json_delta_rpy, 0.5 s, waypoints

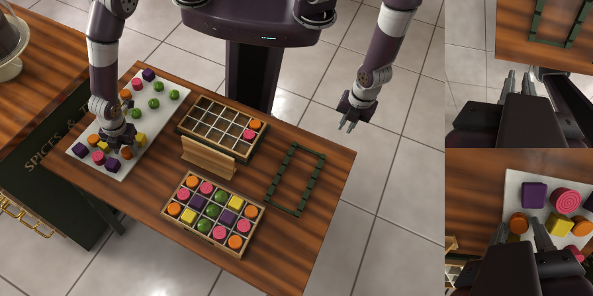R 495 -303 42, 0 0 -100, 10 -100 0, 50. L 292 353 113, 1 0 -100, -26 -97 0, 16. Base. Camera 952 122 939, -51 -12 -85, -24 97 0

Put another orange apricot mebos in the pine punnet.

{"right": {"position": {"x": -0.4, "y": 0.3, "z": -1.6}, "grip": 0.38}, "base": {"forward": -0.1, "left": 0.0, "turn_left": 0.0}}
